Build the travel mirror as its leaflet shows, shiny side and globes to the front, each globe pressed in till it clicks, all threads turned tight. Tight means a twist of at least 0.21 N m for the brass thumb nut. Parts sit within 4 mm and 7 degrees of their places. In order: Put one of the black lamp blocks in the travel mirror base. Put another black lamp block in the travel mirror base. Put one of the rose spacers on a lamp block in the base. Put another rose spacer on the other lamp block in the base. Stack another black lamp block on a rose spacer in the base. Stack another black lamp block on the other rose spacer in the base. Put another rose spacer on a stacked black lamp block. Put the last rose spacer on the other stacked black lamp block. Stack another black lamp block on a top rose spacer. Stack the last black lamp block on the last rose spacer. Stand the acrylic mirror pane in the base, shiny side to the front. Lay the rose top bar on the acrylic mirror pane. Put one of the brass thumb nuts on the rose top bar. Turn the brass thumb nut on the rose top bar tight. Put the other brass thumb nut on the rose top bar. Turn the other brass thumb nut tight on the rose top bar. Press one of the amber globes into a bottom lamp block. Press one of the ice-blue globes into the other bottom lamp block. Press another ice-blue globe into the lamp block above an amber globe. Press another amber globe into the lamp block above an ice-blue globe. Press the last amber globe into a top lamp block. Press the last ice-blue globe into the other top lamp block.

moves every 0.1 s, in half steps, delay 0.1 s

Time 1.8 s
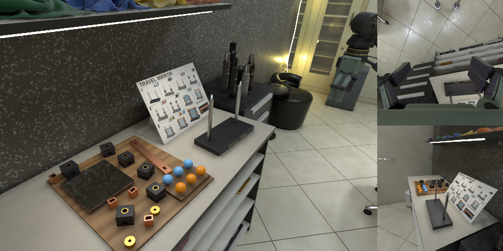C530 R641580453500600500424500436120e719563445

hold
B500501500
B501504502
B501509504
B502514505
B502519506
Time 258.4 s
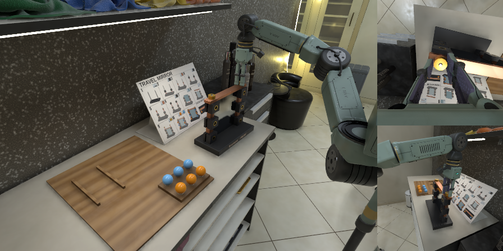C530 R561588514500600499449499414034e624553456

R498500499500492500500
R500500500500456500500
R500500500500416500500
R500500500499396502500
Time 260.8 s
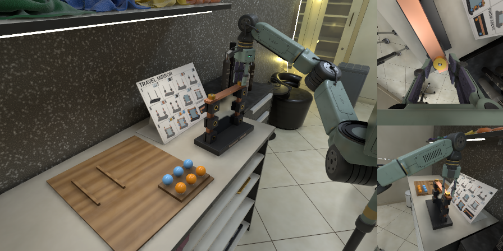C530 R561588514500600501453499589038e624567464

R500502500500394500500
R502500501500392500500e501496498
R500500500499402502500
R500498500500440500500
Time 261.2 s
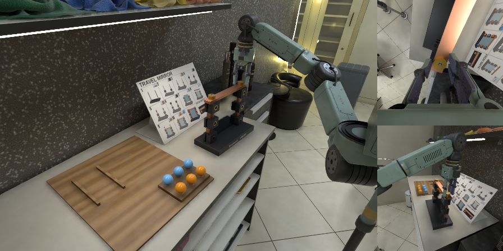C530 R561588515499600500404499527038e624567464

R500500500500478500500
R500500500500496500500
hold
hold
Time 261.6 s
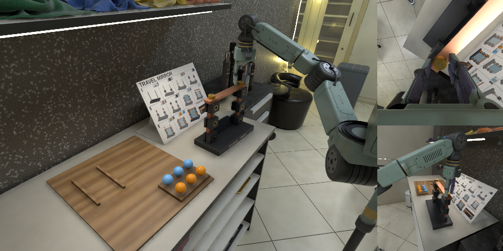C530 R561588514499600500400499500038e624567464

R500500500500500500474
hold
hold
hold
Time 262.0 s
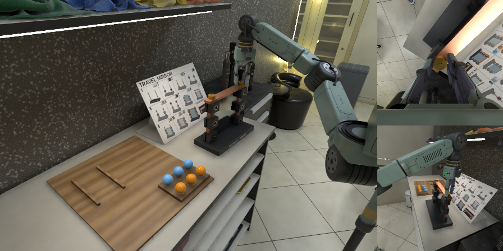C530 R561588515499600500400499500029e624567464

hold
hold
hold
hold
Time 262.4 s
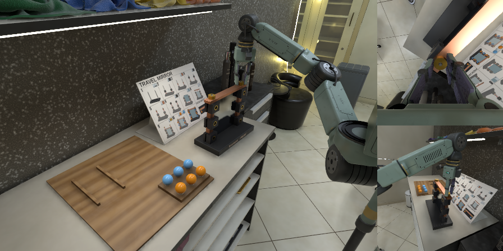C530 R561588515499600500400499500028e624567464

R500500500500508500500
R498500499500542500500
R499500497500580500500
R499500497500598500500
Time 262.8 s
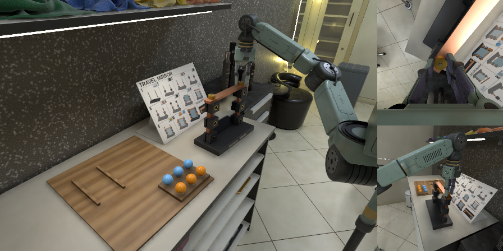C530 R561588514499600500402499522027e625567464

R499500497500600500500
R498500499500600500500
R498500499500598500500
R498500499500600500500
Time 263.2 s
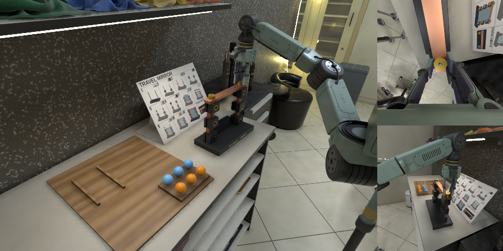C530 R561588514499600501444499583027e626565463

R498500499500600500500
R497500501500600500500
R497500501500600500500
R499500502500600500500
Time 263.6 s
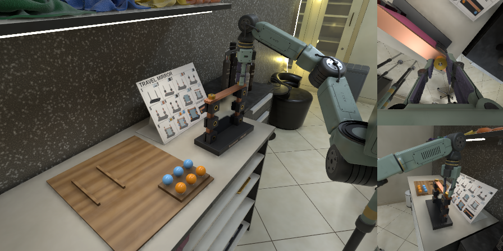C530 R561588514500600501518499598027e626562462

R499500502500598500500
R499500502500590500500e497482490
R499500502500584500500
R502500501501582498500
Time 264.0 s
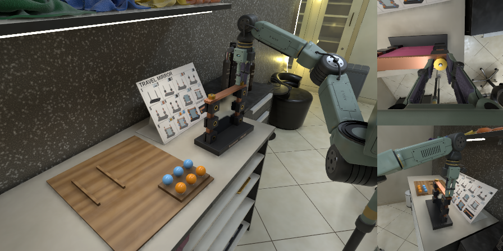C530 R561588515500600501576499565027e625559460

R503500499499582497500
R501500498499582497500
R501500498499582497500
R502500496500584500500
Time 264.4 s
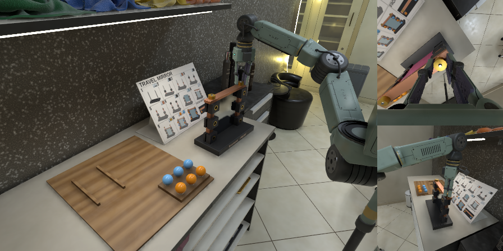C530 R561588515501600500599499511028e625557459

R502500496500584500500e501496498
R501500498499582497500e497504503
R502498501499580497500
R501498498500580500500
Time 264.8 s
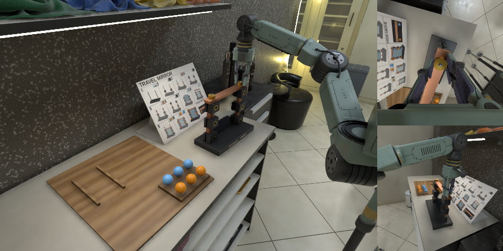C530 R561588515501600499588499452027e624556458

R499498497500580500500e500502500
R500498500501586498500e498508504
R503498499500578500500
R503498499500550500500
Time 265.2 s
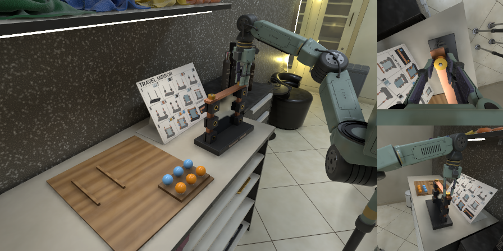C530 R561588515501600499546499411028e624556458

hold
hold
R500500500498502499518
hold
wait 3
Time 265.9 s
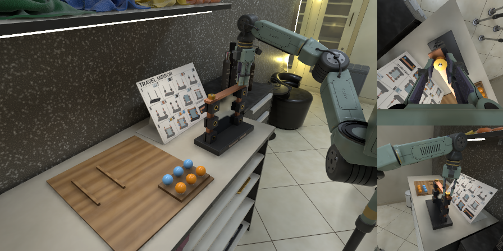C530 R561588515501600499533499406027e625555458

hold
hold
hold
hold
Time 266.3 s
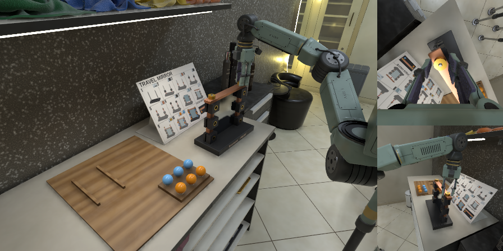C530 R561588515501600499533499406043e624555458

hold
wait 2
R509482499499500502500
R522470500496500505509
R549496502489500511500
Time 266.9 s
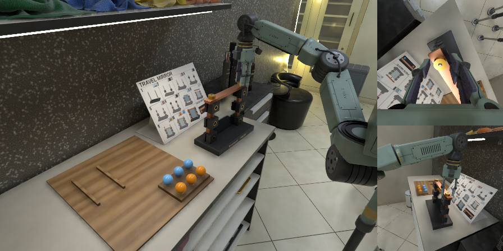C530 R562587515500600498533498406045e624555458

R573536506485498516500e576540509
R588558507482498517500
R587558505482498518500
R586560500481496520500
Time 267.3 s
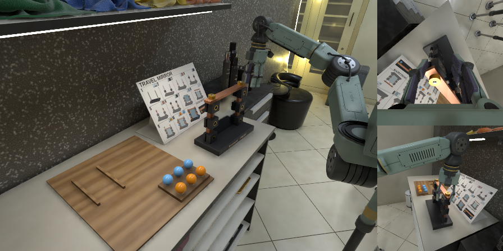C530 R576591516491599489534493406054e638561459

R583558497483494521500
R581556487486492524500
R574550476489486528500
R558540468492480529500
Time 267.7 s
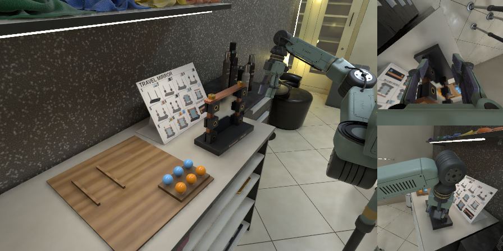C530 R594604514475594476540488409054e657573457

R540532465495476528500e561544473
R519522464500474522500e539518479
R499512465504470517500e521500485
R481506466507468514500e509502495
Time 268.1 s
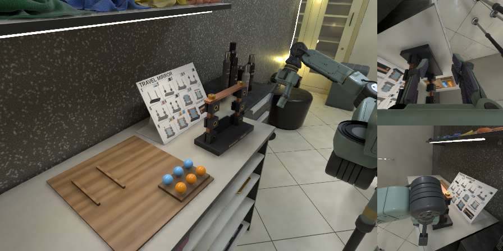C530 R603611507461587468557495418054e670582451

R471500471509468510500
R461496473509466506500
R452494474510464502500
R448492475513464501500
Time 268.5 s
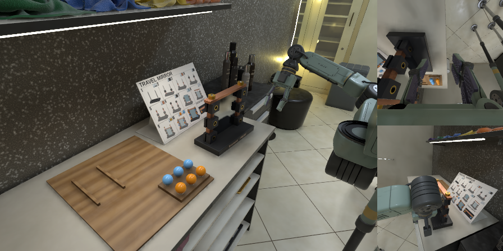C530 R598612500463586464575505434054e670583451

R447490476513466501500
R445490476512466498500
R443490475512468496500
R440488473512468496500
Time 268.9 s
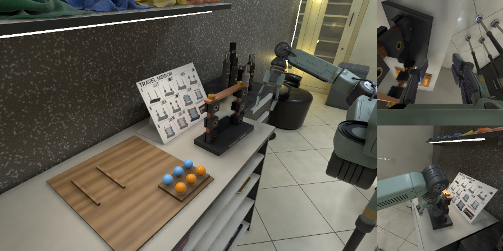C530 R586610495473589463590510458054e663581456

R440486473512468496500
R440484473515466495500
R440486473515466495500
R443486475512470496500
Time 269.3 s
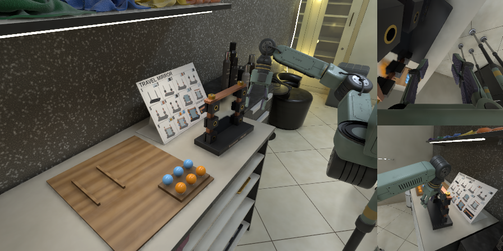C530 R572607489485593467598509483054e652576460

R450488480510474496500
R463492485508480497500
R474494489505486498500
hold
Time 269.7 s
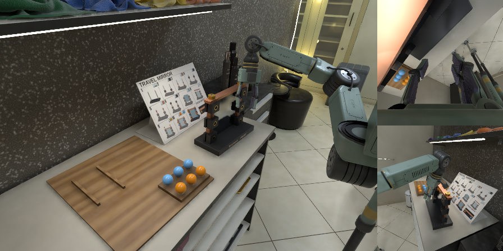C530 R562604484495596473600507504054e642572462

R496500498502498501500
hold
hold
hold
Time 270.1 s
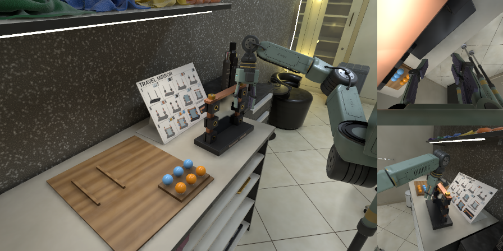C530 R560604484496597475600506507054e640572463

B499502500
B497507500
B494512500
B492517500
B489522500
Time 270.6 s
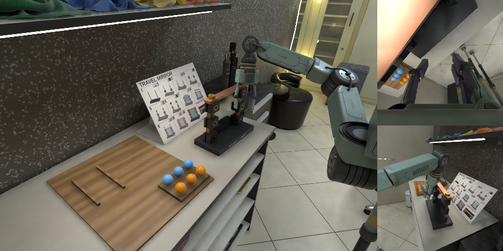C530 R559604481496597475600506507054e640572460

B488526500
B486531501
B484534501
B483536500
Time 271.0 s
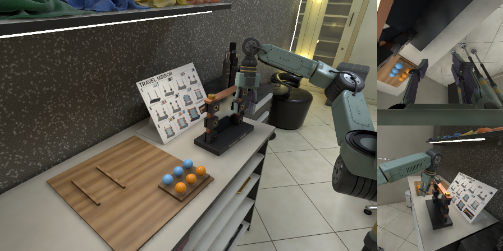C530 R557604469496597475600506507054e637572448

B482539500
B481541500
B480541501
B480542501
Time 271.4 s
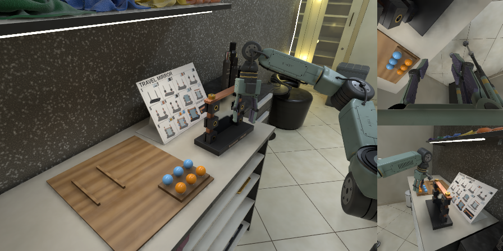C530 R553604450496597475600506507054e634572429

B480542500
B480543500
R501498498 B481540501
B481539501
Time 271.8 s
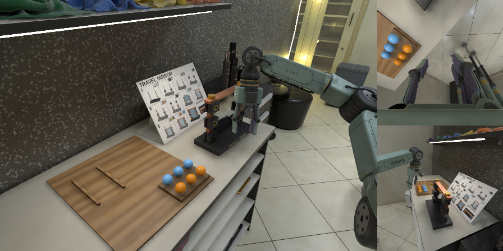C530 R549604430496597475600506507054e630572409

B482537500
R500500500 B484534500
B486530500
B488526500
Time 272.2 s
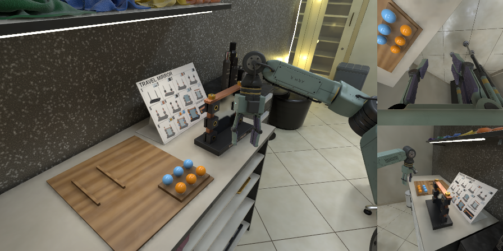C530 R546604412496597475600506508054e627572391

B490522500
B492518501
B494512501
B496507500
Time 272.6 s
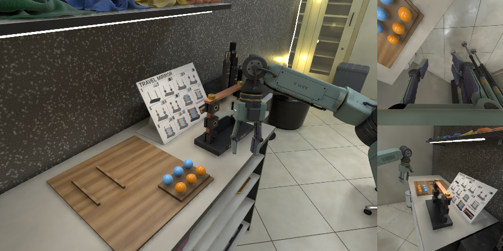C530 R544604401496597475599506508054e625572380

hold
hold
hold
hold
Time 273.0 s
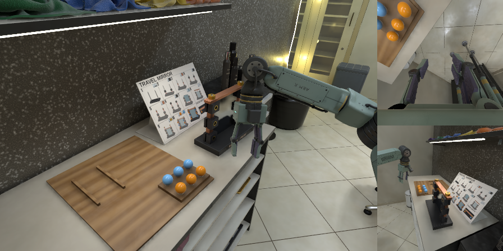C530 R544604399496597475599506508054e624572378

hold
R488508513498500499500
R473516530494500500500
R452526545492500499500
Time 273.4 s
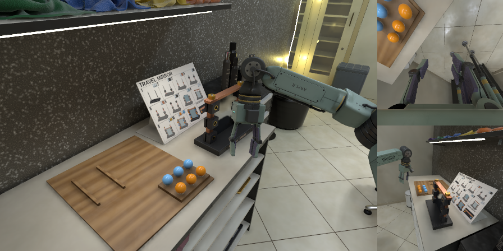C530 R542605401496596473600506508054e623572379

R440532553492500499500
R430534556
R425536556
R424536555506502500500
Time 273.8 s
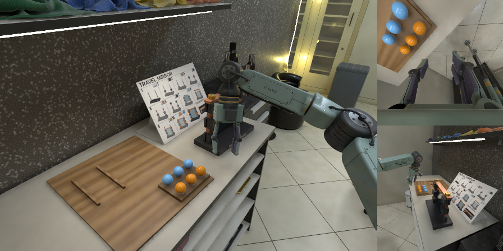C530 R528611412497595468600506507054e606576383

R427538552510502502500
R442546537510500502500
R459554520508500501500
R475548507
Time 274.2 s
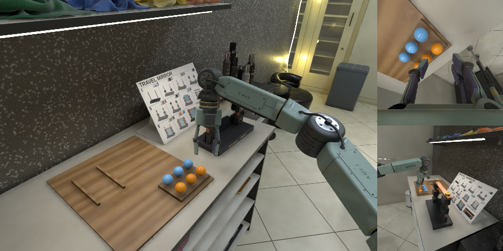C530 R515621422496596472600506507054e587580383

R490534498504500502500
R497520497
hold
R500500500
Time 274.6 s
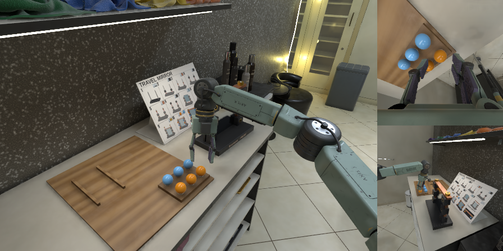C530 R512627422496596474600506507054e586584384

hold
hold
R500514496
R499532491502502501500
R500540489
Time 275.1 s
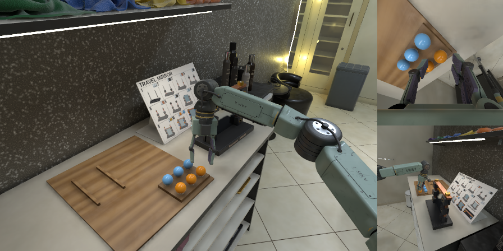C530 R512630421496597474600506507054e587584384

R500540489
R499536491
R499526493500500500471
R500516496
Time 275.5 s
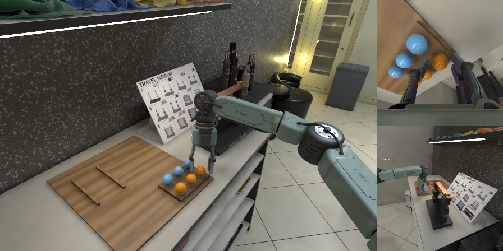C530 R512638419495597475600507506054e591588386

R501508498
R500502500
hold
hold
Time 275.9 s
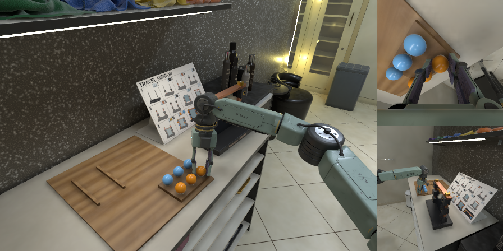C530 R512639419495597475600507506036e591589386

hold
hold
R500478500
R502454501502500501500
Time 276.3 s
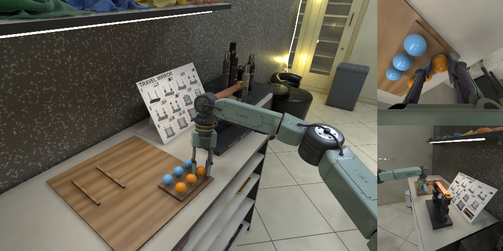C530 R512639419495597475600506506035e591589386

R507444509510500502500
R514452519520500504500
R520474525530498506500
R526492532536498508500
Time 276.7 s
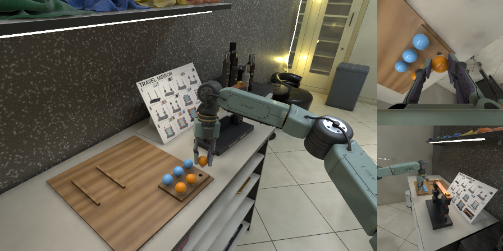C530 R514628421493599486599508507035e594583385

R526498532536496508500
R523498533536494508500
R524498531536492508500
R526496532536490508500
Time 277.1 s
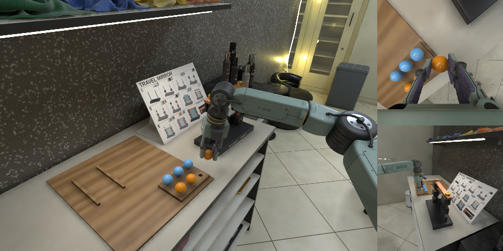C530 R520628428487598513598511514035e608579384

R524494531536488508500
R522494531534486507500
R523494529534484507500
R523494529533484509500
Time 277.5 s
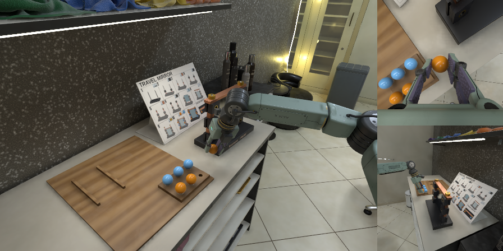C530 R525627435479591537596511527035e620577381

R521496528531484508500
R521496528532482506500
R522498526532480506500
R522500526531480508500
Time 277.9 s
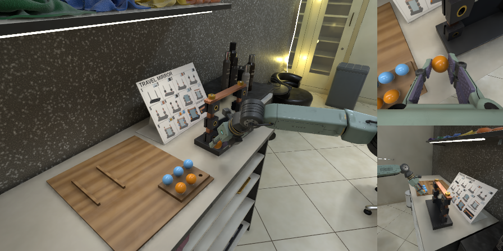C530 R530626441468578555591507542035e633579378

R520502525531480508500
R520504525531480508500
R520508525529478508500
R520512525532478506500
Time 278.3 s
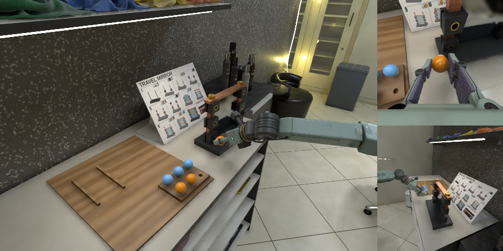C530 R534626447455561565583501556035e644585374

R518514525532478506500
R518518525529478508500
R521524523529478508500
R520530525530478506500
